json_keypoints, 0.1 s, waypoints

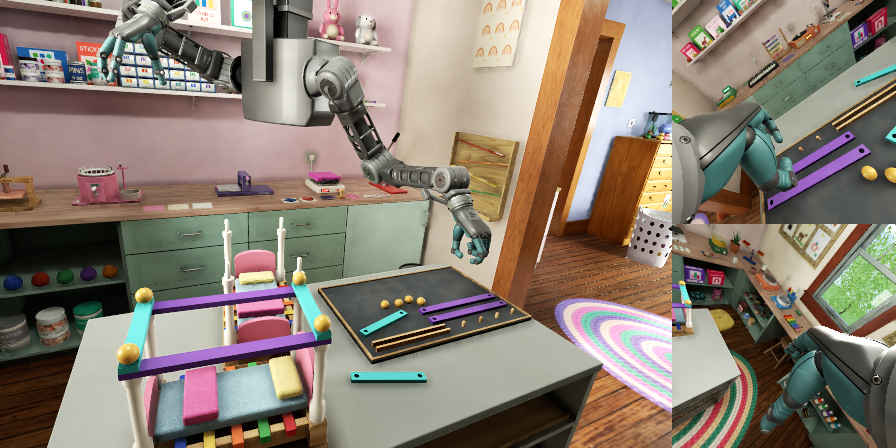R 544 49 517, 0 0 -100, 100 0 0, 96, tips 15 -12 123, 21 106 124, 4 106 125, -13 107 122. L 134 741 135, 6 8 -100, -53 -84 -10, 15, tips 17 -26 106, 17 -68 108, 6 -43 74, -10 -40 66. Base. Camera 1006 909 507, -79 -51 -34, -56 82 6
{"right": {"points": [543.7, 48.9, 636.7, 485.6, 48.9, 516.7, 601.6, 49.0, 516.7], "thumb": [14.9, -12.0, 123.1], "index": [21.1, 105.6, 124.2], "middle": [3.9, 106.3, 125.3], "ring": [-12.6, 106.7, 121.6]}, "left": {"points": [127.3, 731.1, 254.1, 124.7, 726.1, 132.9, 143.2, 755.8, 136.4], "thumb": [17.4, -25.6, 106.3], "index": [17.4, -68.2, 107.5], "middle": [6.2, -43.4, 74.4], "ring": [-10.0, -40.1, 66.2]}, "base": [0.0, 0.0, 0.000]}

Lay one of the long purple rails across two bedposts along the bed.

{"right": {"points": [543.7, 48.9, 636.4, 485.7, 48.9, 516.5, 601.7, 48.9, 516.4]}, "left": {"points": [127.4, 731.0, 194.0, 124.6, 725.8, 72.8, 143.3, 755.7, 76.3], "thumb": [16.7, -24.6, 106.3], "middle": [6.6, -43.5, 74.0], "ring": [-9.7, -40.3, 64.9]}, "base": [0.1, 0.1, 0.000]}
